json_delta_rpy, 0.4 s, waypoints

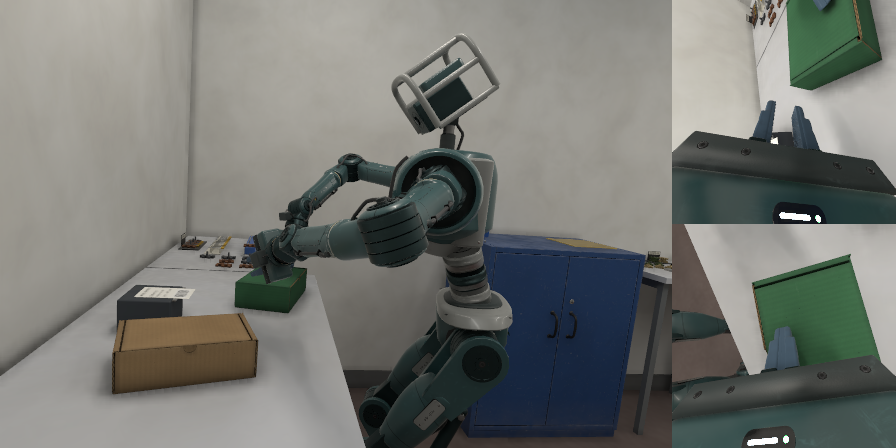R 426 7 86, -2 58 -81, 100 4 0, 0. L 455 185 137, 66 -61 -44, -42 18 -89, 24. Base. Camera 89 1140 379, 18 -98 -12, -98 -19 8

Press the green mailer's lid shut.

{"right": {"position": {"x": 0.0, "y": 0.0, "z": -8.0}, "rotation": {"roll": 0.0, "pitch": -0.1, "yaw": 0.0}}, "left": {"position": {"x": 43.0, "y": 13.4, "z": -0.7}, "rotation": {"roll": -1.6, "pitch": -8.1, "yaw": 11.4}}, "base": {"forward": 0.2, "left": 0.2, "turn_left": 0.0}}
